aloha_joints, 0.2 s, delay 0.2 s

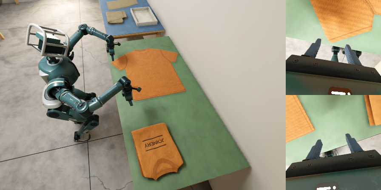R joints 114 56 -100 81 -85 94 -146, 532 -376 959, 16 -5 -99, -16 -99 2, 69. L joints 109 49 -104 98 102 -89 47, 474 242 879, 0 1 -100, -2 -100 -1, 70. Torso joints 250. Base. Camera 405 -1059 1943, 18 58 -80, 97 -26 3
[1.894, 0.852, -1.810, 1.715, 1.778, -1.555, 0.818, 0.64, 1.986, 0.977, -1.742, 1.418, -1.480, 1.648, -2.553, 0.63, 0.250, 0.000, 0.000, 0.000]

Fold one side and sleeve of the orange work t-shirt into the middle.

[1.863, 0.851, -1.821, 1.720, 1.753, -1.524, 0.823, 0.54, 1.877, 0.794, -1.780, 1.332, -1.431, 1.564, -2.541, 0.54, 0.250, 0.000, 0.000, 0.000]
